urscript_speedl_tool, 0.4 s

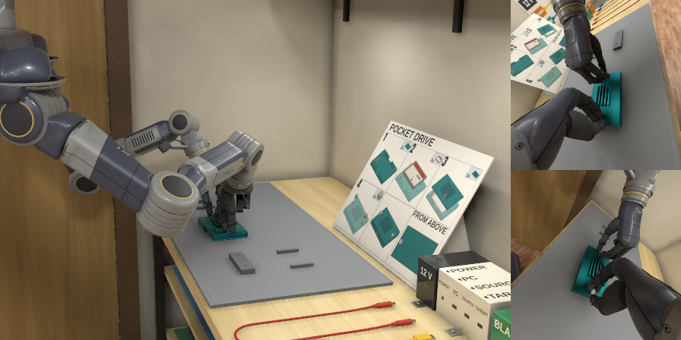R -60 536 1574, 0 100 -1, -19 1 98, 4, tips 9 34 123, 24 50 124, 7 56 125, -10 40 61, -21 40 55. L -101 536 1689, 0 100 1, -79 -1 62, 3, tips 21 -39 124, 23 -59 125, 6 -54 124, -10 -40 60, -21 -40 54. Base. Camera 575, 0 25 97, 100 0 0

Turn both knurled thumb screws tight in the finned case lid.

speedl(in_tool([0.002, 0.000, 0.001, 0.01, 0.01, 1.73]), a=5) # right
rq_move(255) # right
set_thumb([0.011, 0.003, -0.001]) # right
set_index([0.001, 0.003, -0.001]) # right
set_middle([0.000, -0.004, -0.004]) # right
set_ring([0.000, 0.002, -0.003]) # right
set_little([-0.002, 0.005, -0.008]) # right
speedl(in_tool([-0.004, -0.002, 0.002, 0.01, 0.00, 1.71]), a=5) # left
rq_move(255) # left
set_thumb([-0.011, 0.001, 0.000]) # left
set_index([0.000, 0.000, 0.000]) # left
set_middle([0.000, -0.005, 0.002]) # left
set_ring([0.000, -0.004, -0.007]) # left
set_little([-0.001, -0.003, -0.006]) # left
set_base([0.000, 0.000, 0.000])
